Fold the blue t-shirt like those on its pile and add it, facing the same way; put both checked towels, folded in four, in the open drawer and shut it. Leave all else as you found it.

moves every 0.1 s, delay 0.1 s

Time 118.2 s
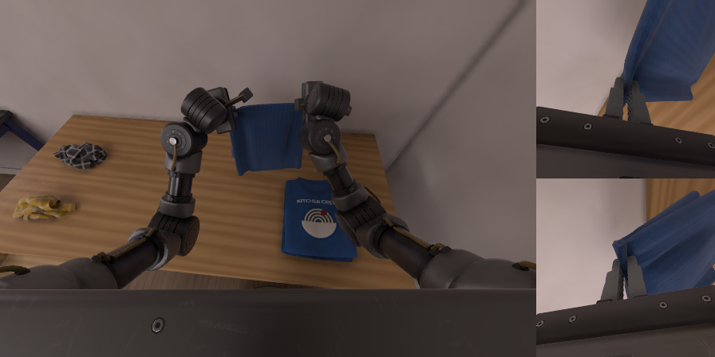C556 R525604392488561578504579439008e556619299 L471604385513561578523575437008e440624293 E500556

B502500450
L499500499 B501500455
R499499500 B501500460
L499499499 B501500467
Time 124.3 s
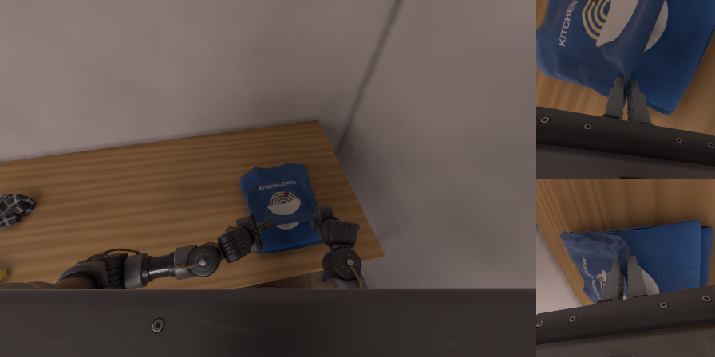C556 R545684328495581559517559421008e561641220 L492685317529581552530544415007e402632268 E500556

R503514485497500500500 L503513485496501500500
R503513486497500500500 L503513486497501500500
R503513486497500499500 L503513486497501500500
R503512487497500499500 L503511487497500500500
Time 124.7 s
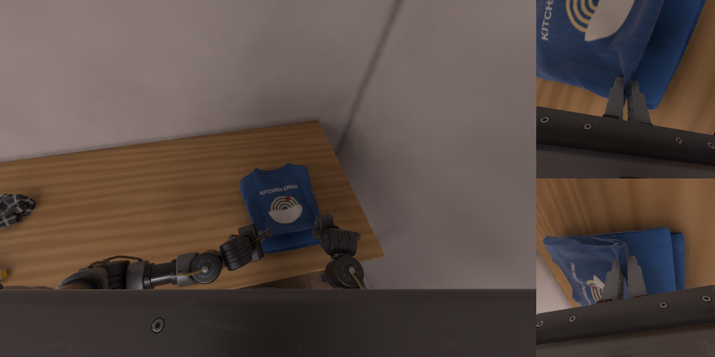C556 R546690322496583556517555419008e561640216 L493690311529583548529540413008e403633264 E500556

R502511488497500500500 L503510488497500500500
R502509489497500500500 L502510488497501500500
R502506493 L501507492497501500500
hold
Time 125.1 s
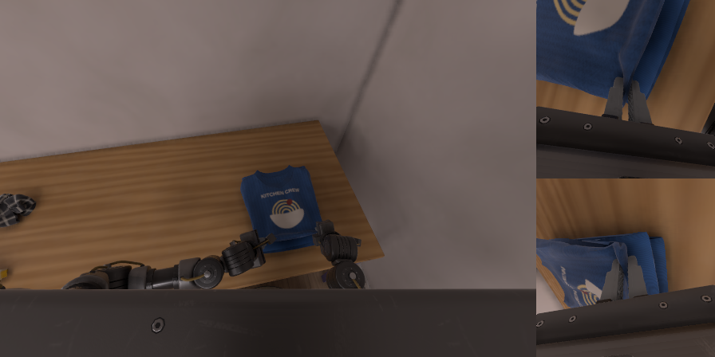C556 R547693319496584554517554418009e562640213 L494692308530584545529538412009e404634262 E500556

L500504497499500500495
hold
hold
hold
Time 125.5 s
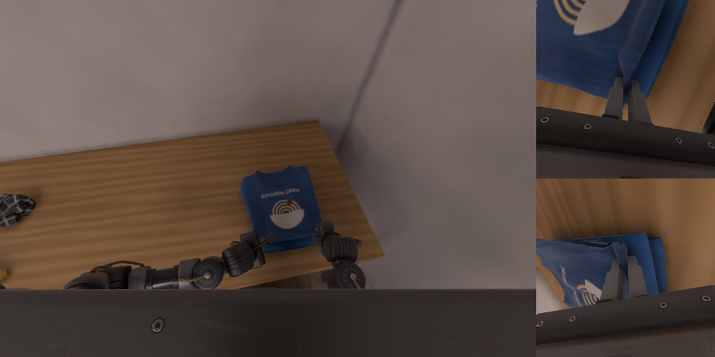C556 R547693319496584554517554418009e562640213 L494692308529584546529539412008e404634263 E500556

hold
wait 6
R501500498498500499504 L501502496498500501510
R501498497498500499517 L501500495498500501518
R501497497 L501498496
